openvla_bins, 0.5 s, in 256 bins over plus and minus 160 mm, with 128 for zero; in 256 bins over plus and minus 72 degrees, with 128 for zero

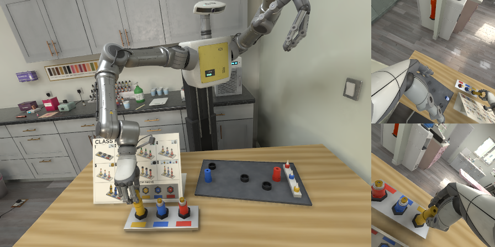R -179 257 664, 12 91 41, -7 42 -91, 23, tips 15 30 134, 25 70 136, 7 69 136, -11 43 71. L 251 -266 542, -58 69 44, -59 -73 36, 104, tips 9 10 133, 25 -112 135, 6 -113 135, -11 -113 131. Base. Camera 593, -12 -91 -40

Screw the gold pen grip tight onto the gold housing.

128 128 128 128 127 128 12 129 144 122 127 121 125 128 121 124 128 128 126 128 128 128 128 128 128 255 128 128 128 128 128 128 128 128 128 128 128 128 128 128 128
